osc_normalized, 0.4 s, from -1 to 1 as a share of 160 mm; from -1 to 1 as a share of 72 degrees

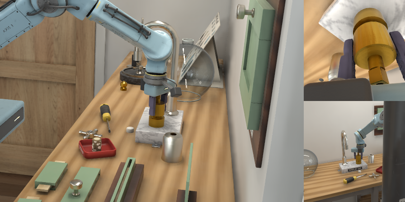R 663 -2 932, 0 0 -100, 51 86 0, 44. Base. Camera 791 -1356 1415, -9 94 -32, 99 12 6

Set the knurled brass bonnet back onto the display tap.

[0.000, 0.006, -0.036, 0.000, 0.000, 0.000, 0.04, 0.000, 0.000, 0.000]
